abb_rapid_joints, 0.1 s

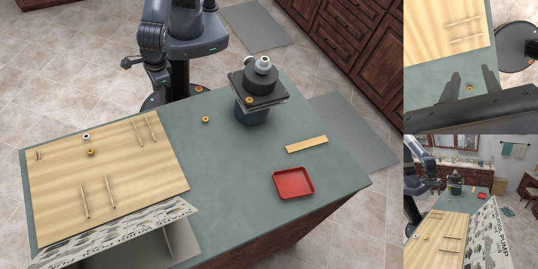R joints 28 32 87 0 60 55, 456 -214 1036, 0 -1 -100, -99 -13 0, 43. Torso joints 570. Base. Camera 1113 -317 1782, -51 21 -83, 33 94 3
MoveAbsJ [28.2,32.3,86.8,-0.3,60.5,54.7], vmax, fine, tool0;
g_MoveTo 42.5;
Set_torso [569.9];
Set_base [0.0,0.0,0.0];

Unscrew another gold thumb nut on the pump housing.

MoveAbsJ [21.4,25.3,93.1,0.1,61.4,72.1], vmax, fine, tool0;
Set_base [0.0,-0.1,0.0];
